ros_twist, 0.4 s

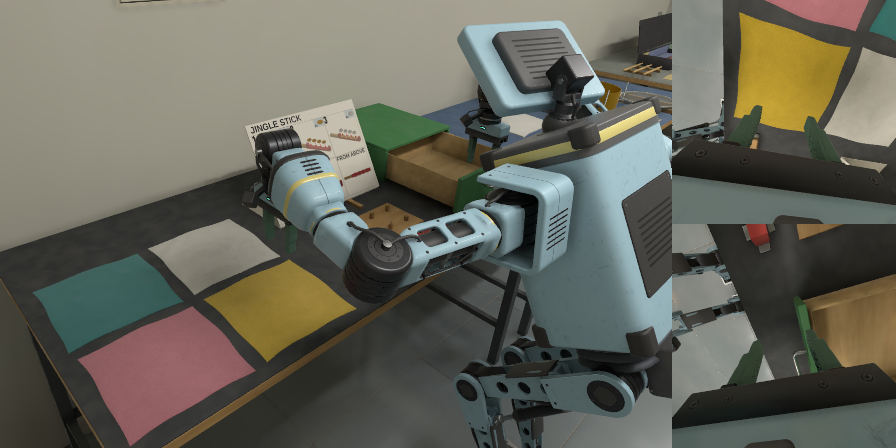R 384 -123 182, 0 1 -100, 100 -1 0, 60. L 408 568 175, 1 1 -100, 100 3 1, 60. Base. Camera -332 1083 749, 64 -58 -51, -66 -75 3

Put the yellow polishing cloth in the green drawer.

right_twist: {linear: {x: 0.000, y: 0.000, z: 0.000}, angular: {x: 0.00, y: 0.00, z: 0.00}}
right_gripper: {position: 0.060}
left_twist: {linear: {x: -0.006, y: -0.075, z: 0.000}, angular: {x: 0.00, y: 0.00, z: 0.00}}
left_gripper: {position: 0.060}
cmd_vel: {linear: {x: 0.008, y: 0.071}, angular: {z: 0.006}}
